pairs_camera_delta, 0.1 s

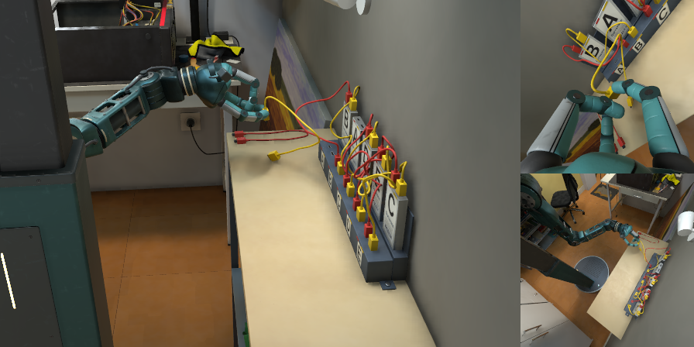R 7 -142 1375, 88 38 28, -46 83 33, 18, tips 0 16 118, 15 8 151, -16 9 151. Base. Camera 688, 0 -88 -48

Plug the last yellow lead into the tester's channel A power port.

position x=+41 y=+27 z=+9 rotation rx=+3.5 ry=-0.4 rz=-2.5 grip=-15 thumb thumb_x=+1 thumb_y=+0 thumb_z=+0 index index_x=-22 index_y=-12 index_z=-14 middle middle_x=+21 middle_y=-13 middle_z=-13 | base forward=+0 left=+0 turn_left=+0.0
